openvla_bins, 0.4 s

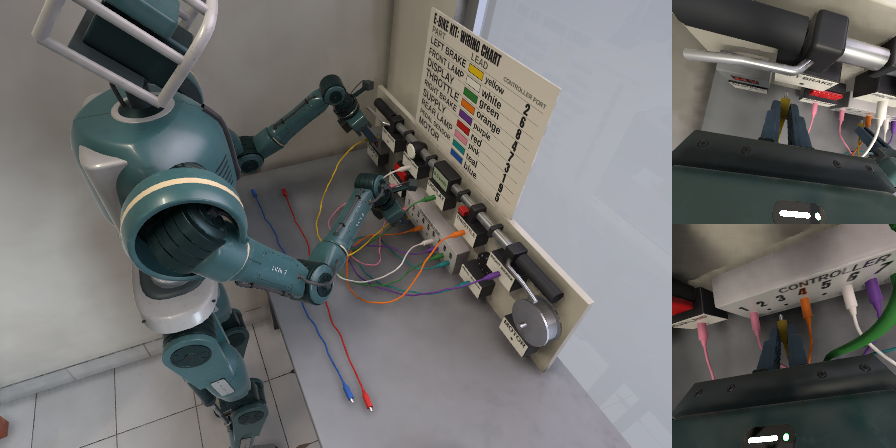R 184 -19 1236, 49 36 80, 37 74 -56, 11. L 102 -257 1301, 53 44 73, 36 66 -66, 12. Base. Camera 908, 0 -71 -70

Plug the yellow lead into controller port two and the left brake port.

127 123 145 128 128 128 1 138 137 123 128 128 128 0 128 128 128
